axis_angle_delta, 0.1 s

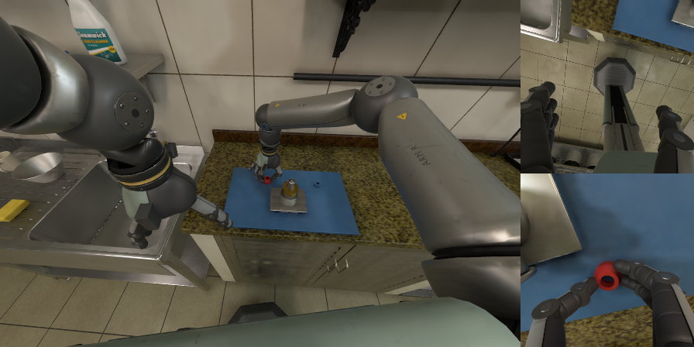R 625 -92 35, 1 -1 -100, 37 93 0, 26, tips 0 -20 142, 23 17 145, 0 24 146, -23 91 138. L 292 115 302, 0 0 -100, 0 -100 0, 126, tips 0 76 145, 23 -74 147, 0 -74 147, -23 -74 147. Base. Camera 134 -7 609, 67 -7 -74, -10 -99 0

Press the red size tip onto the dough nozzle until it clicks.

right position: -0.1 -0.1 1.1; rotation: 0.89 0.26 0.37 0.1; gripper: 1.1; thumb: 0.0 2.4 -1.1; index: 0.0 -1.7 -0.7; middle: 0.0 -2.9 -1.1; ring: 0.0 -0.3 0.2
left position: 0.0 0.0 0.0; rotation: -0.82 0.56 0.11 0.1
base: 0.0 0.0 0.0
